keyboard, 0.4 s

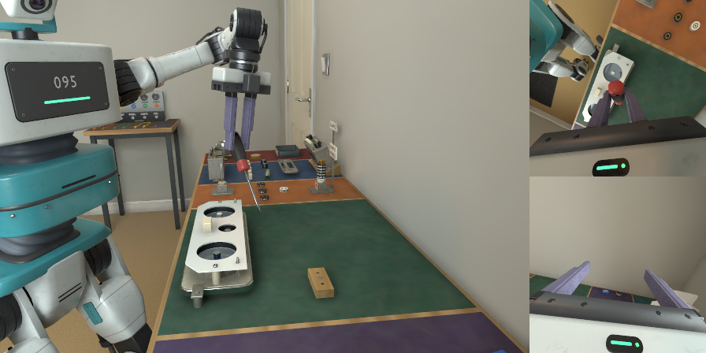R -205 -101 328, 100 7 6, 6 -11 -99, 128. L -69 172 820, -13 99 -2, 78 12 62, 32. Base. Camera 395, -1 29 96, 100 3 0

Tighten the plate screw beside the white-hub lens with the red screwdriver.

L> a22 r9 w30 i2 q31 j14 x31
